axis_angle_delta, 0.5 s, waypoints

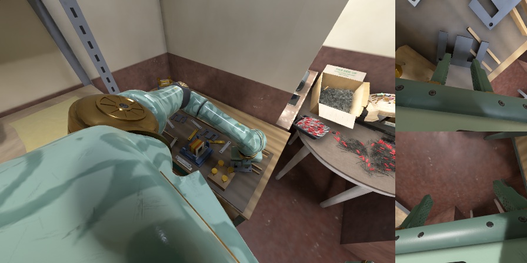R 371 -187 976, 0 -1 -100, 0 100 -1, 110. L 416 233 884, 21 8 -98, 78 -62 12, 37. Base. Head 60 48. Camera 85 68 1437, 34 58 -74, 86 -51 0

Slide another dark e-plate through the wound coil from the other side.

right position: 0.0 0.0 0.0
left position: 0.6 0.4 -3.0; rotation: -0.41 0.90 0.17 0.7
base: 0.0 0.0 0.0
head: -0.1 0.0
